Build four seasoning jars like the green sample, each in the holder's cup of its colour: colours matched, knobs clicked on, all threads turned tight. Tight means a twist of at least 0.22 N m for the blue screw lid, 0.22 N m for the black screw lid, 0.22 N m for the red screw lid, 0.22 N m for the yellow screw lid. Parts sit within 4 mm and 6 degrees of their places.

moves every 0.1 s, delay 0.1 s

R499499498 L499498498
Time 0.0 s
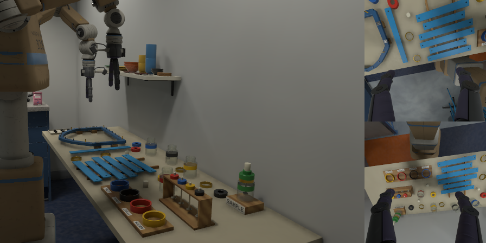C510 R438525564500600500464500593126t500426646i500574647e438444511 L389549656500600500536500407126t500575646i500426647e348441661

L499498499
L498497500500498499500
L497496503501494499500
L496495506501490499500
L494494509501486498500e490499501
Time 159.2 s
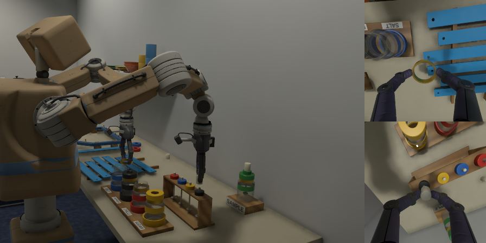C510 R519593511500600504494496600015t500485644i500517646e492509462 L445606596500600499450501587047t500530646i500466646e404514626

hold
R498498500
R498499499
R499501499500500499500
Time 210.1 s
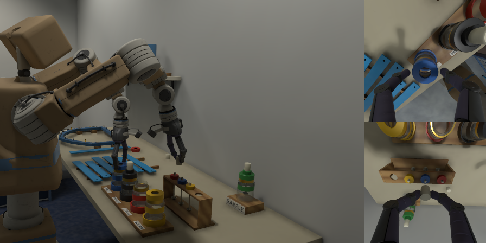C510 R501584533526596515450500587014t500484644i500516645e471502471 L443603569500600500482500402064t500540646i500460646e402507599

hold
L499499500500499500500
hold
hold
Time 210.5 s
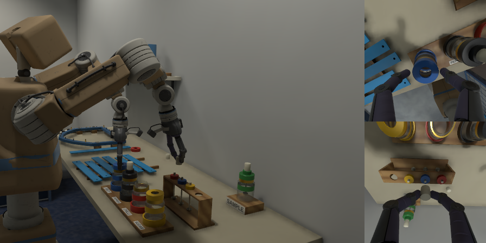C510 R501584533526596515450500587014t500484644i500516645e471502471 L443603569500600500516500401063t500540646i500460646e403508600

L498499500t500494500i500506500
Lt500496500
Lt500480496i500529494
Lt500495500i500505500
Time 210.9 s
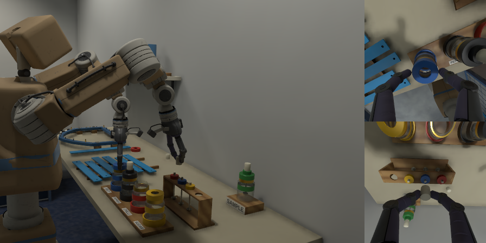C510 R501584533526596515450500587014t500484644i500516645e471502471 L443603569500600500516500401056t500536646i500464646e403508600

Lt500492499i500512498
Lt500473492i500537486
Lt500458480i500557467
Lt500455477i500560461
L498499501500502500500t500454476i500561460
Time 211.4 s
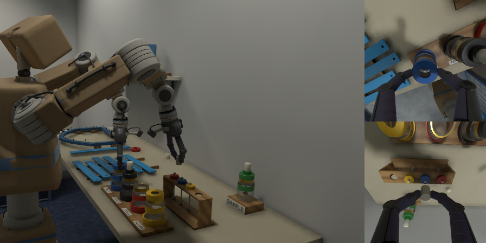C510 R501584533526596515450500587014t500484644i500516645e471502471 L443603569500600500516500401048t500532645i500468646e403508600

L498501501500511500500t500455477
L499504501500523500500t500456478
L499506501500538500500i500560462
L499508501500550500500
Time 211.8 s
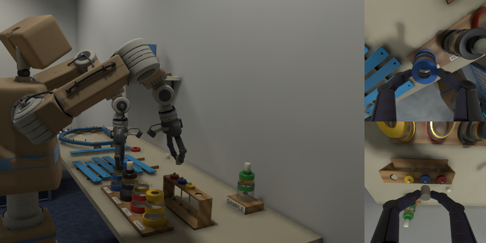C510 R501584532526596515450500587014t500484644i500516645e471502471 L443603569500600500493500400047t500531645i500467646e403508599

L499508501500555500500
L499508501500555500500
L499507501500542500500
L499507501500527500500
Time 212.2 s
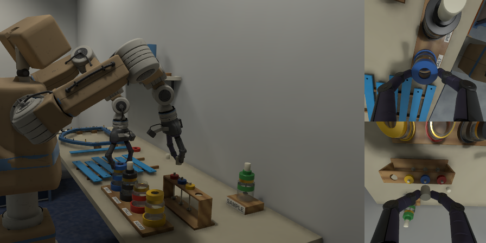C510 R501584532526596515450500587014t500484644i500516645e471502472 L443603569500600500428500431047t500531645i500467645e402504596

L499507501500516500500
L499507500500510500500
L499507500500506500500t500455477i500561461
hold
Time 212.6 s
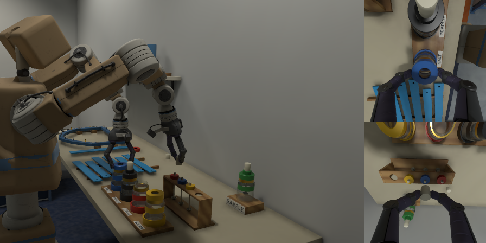C510 R501584533526596514450500587014t500484644i500516645e471502472 L443603569500600500416500445047t500531645i500467645e401503595

hold
R503509502501500500500 L499502500t500464485i500551475
R507520503502499500500 L499498500t500487497i500520496
R508522503503499500500 L499497500t500501500i500499500
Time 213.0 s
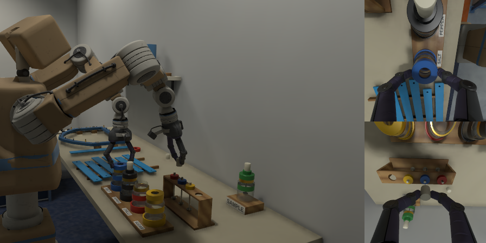C510 R502587533525596515450499587014t500484644i500516645e472503472 L443603569500600500416500446048t500532645i500467646e401503595

R505517502 L499496500500500500500t500503500i500497500
R501509501 L498488500500494499500t500504500i500496500
L497479501499486498500t500511500i500490500
L497480502498472496500t500511501e491491511
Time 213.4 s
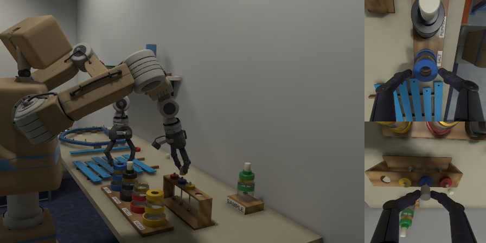C510 R505593534525595518450497586014t500484644i500516645e475508472 L444600569501600500419501442056t500536645i500464646e400501595

L498487503496458495500t500506501i500494501e494497516
L500492504495453495500i500498500
L501494505494451495500
L501496507493451495500
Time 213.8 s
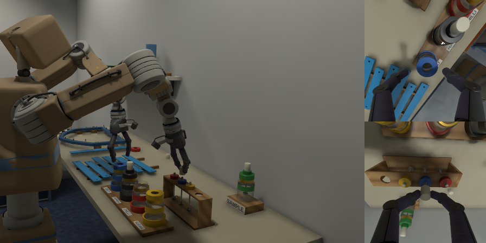C510 R505593534525595518449497586014t500484644i500516645e475508472 L444595570509600497466500406072t500545646i500456647e397499601

L501497509492452495500
L501498511490451496500
L502499512489451496500
L503501514488452497500
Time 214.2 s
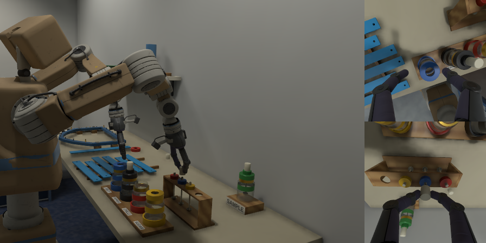C510 R504593534525595518449497586014t500484644i500516645e475508472 L445594574519598494535488407072t500544646i500456646e394502611

L504502515487453497500e494511521
L505503516486453497500
L505504517485453497500
L506505519484454498500
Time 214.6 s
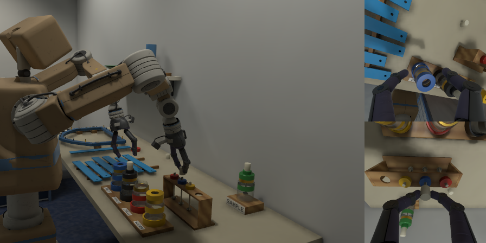C510 R504593534525595518449497586014t500484644i500516645e475508472 L448595581528596492584471455072t500544646i500456646e391507620

L507507522483453499500
L508509524481454499500
L508509524480455498500e488521523
L508510525480456499500
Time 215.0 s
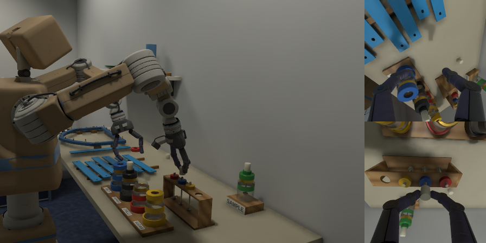C510 R504593534525595518449497586014t500484644i500516645e475508472 L451599590537592489591466525072t500544646i500456646e387515631

L509512527479455499500
L509511526478457499500
L508510523477459500500
L506508517480466500500
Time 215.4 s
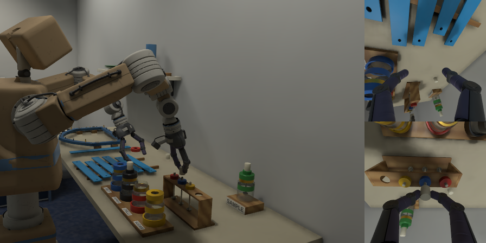C510 R504593534525595518449497586014t500484644i500516645e475508472 L455604602546588488554483582072t500544646i500456646e381525640

L503505512485475500500
L501501505492487500500
L500500501497495500500
hold
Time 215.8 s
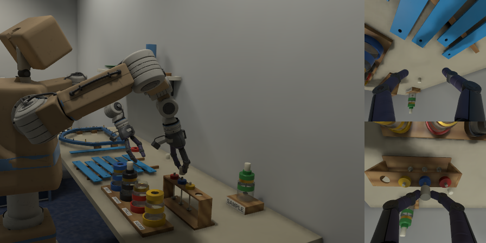C510 R504593534525595518449497586014t500484644i500516645e475508472 L457606606550585486526500597072t500544646i500456646e377532644

hold
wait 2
L499498498
hold
L499498498
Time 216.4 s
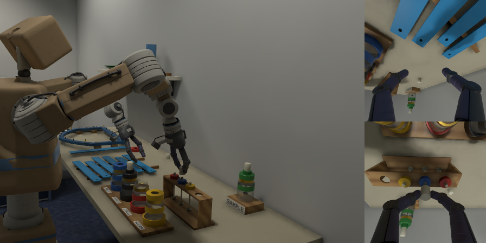C510 R504593534525595518449497586014t500484644i500516645e475508472 L457606606550585486526500597072t500544646i500456646e377532644

hold
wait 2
R499501499
R499504499499500500500
R499507499
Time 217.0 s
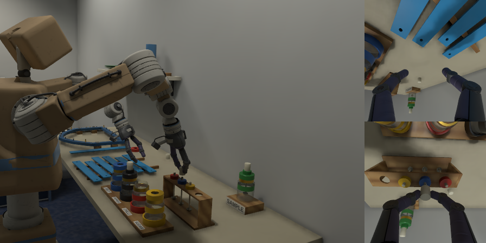C510 R504594534525595518449497586014t500484644i500516645e475508472 L457606606550585486526500597072t500544646i500456646e377532644

R498507499
R498508499
R499507499
R499504499
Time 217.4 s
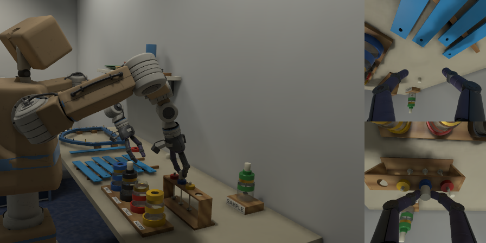C510 R504598534525595517449498586014t500484644i500516645e476510473 L457606606550585486526500597072t500544646i500456646e377532644

hold
hold
R499503499t500538475i500447451
R499507499
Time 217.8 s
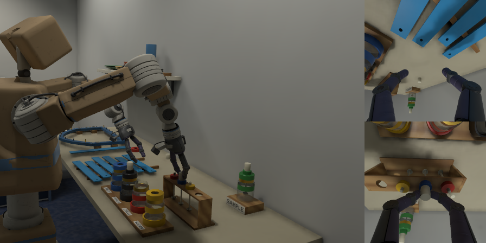C510 R504598534525595517449498586014t500484644i500516645e476511473 L457606606550585486526500597072t500544646i500456646e377532644

R499510499
R499513499
Rt500539473i500448456
R499512499
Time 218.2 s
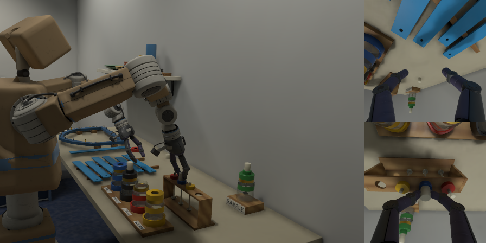C510 R504599534526595517450498586014t500485644i500516644e476512473 L457606606550585486526500597072t500544646i500456646e377532644

hold
hold
R499505499
R498499499
R499494499e497494503
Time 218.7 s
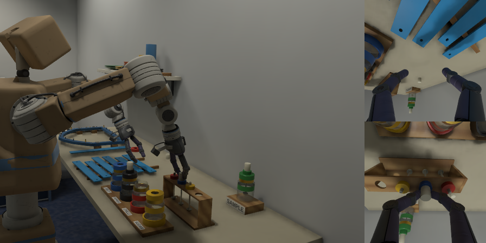C510 R504599534526595517450498586014t500485644i500516644e476512473 L457606606550585486526500597072t500544646i500456646e378532643

R498489499
R498484499
R498485499
R498490499
